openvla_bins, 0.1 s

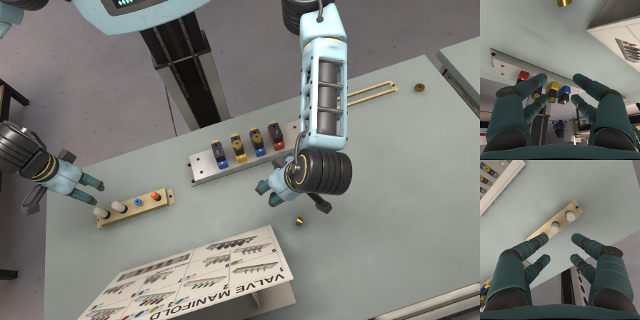R -368 76 684, 14 43 89, -93 -26 27, 33, tips 18 -24 131, 19 25 131, -19 25 131, -19 -24 131. L 82 47 640, -18 13 97, -68 70 -22, 36, tips 19 26 131, 19 -26 131, -19 -26 131, -19 26 131. Base. Camera 763, -14 -43 -89

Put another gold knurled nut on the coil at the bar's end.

128 128 128 128 128 128 75 128 128 128 128 128 128 128 128 128 128 128 128 132 134 128 123 112 94 83 128 128 128 128 128 128 128 128 128 128 128 128 128 128 128
